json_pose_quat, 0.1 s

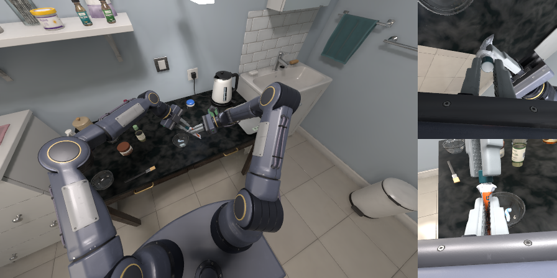R 535 -170 133, 22 92 -33, 97 -23 0, 7. L 544 -137 171, -15 -56 -82, 47 -77 43, 16. Camera 42 -33 705, 56 -26 -79, -43 -90 0
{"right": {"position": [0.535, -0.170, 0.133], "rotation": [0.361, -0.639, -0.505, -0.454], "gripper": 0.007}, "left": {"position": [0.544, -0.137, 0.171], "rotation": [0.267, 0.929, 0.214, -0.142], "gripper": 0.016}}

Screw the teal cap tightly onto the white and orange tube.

{"right": {"gripper": 0.008}, "left": {"position": [0.544, -0.137, 0.170], "rotation": [0.269, 0.929, 0.213, -0.139], "gripper": 0.032}}
